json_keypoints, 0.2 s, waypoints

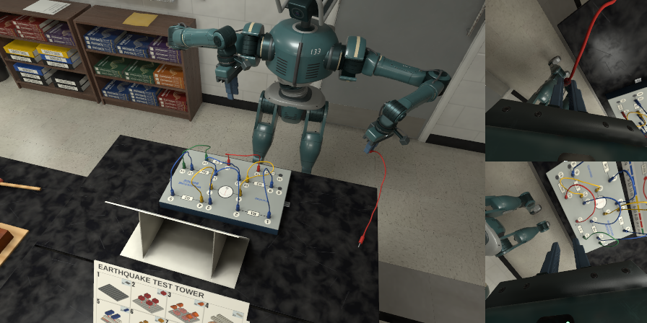R 402 -199 1170, 4 14 -99, 97 -25 0, 26. L 363 337 991, -10 -11 -99, 71 -71 1, 11. Base. Camera 1370 73 1883, -66 -16 -73, -25 97 2
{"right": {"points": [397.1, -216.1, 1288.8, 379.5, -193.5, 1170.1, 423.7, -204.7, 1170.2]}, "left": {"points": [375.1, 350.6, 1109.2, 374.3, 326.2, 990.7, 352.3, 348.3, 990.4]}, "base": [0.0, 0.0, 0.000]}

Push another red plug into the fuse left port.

{"right": {"points": [396.6, -216.7, 1288.9, 379.1, -194.0, 1170.2, 423.3, -205.2, 1170.3]}, "left": {"points": [374.6, 350.2, 1109.8, 370.0, 329.7, 991.3, 355.6, 344.2, 991.1]}}
